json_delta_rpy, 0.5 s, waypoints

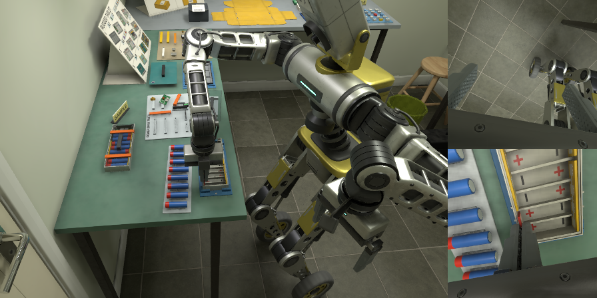R 423 -22 862, 0 0 -100, -95 30 0, 2. L 300 400 1060, 0 0 -100, 6 -100 0, 110. Base. Camera 658 625 1623, -31 -66 -68, -92 40 2

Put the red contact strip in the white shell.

{"right": {"position": {"x": 0.5, "y": -0.2, "z": -0.1}, "grip": 0.12}, "left": {"position": {"x": 0.1, "y": 0.0, "z": -0.1}}}
